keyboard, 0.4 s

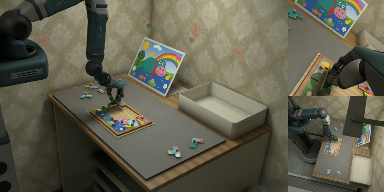R -130 781 1482, -6 99 8, 87 1 49, 3, tips 16 37 125, 22 58 126, 4 52 126. Camera 850, 1 45 89, 100 -2 0

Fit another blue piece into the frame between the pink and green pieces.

> a1 f12 w1 x3
